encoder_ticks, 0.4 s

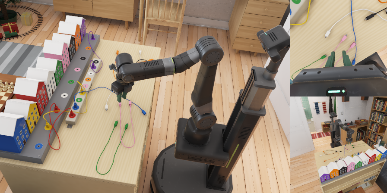R joints -21 16 80 -2 81 55, 490 85 960, 5 -2 -100, -56 -83 -1, 24. Torso joints 263. Base. Camera 298 1066 1962, 6 -71 -70, -99 -15 7
1813,2231,2961,2027,2975,2672,24,263,0,0,2048

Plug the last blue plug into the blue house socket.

2021,2266,2955,2369,3234,2635,24,263,0,0,2048
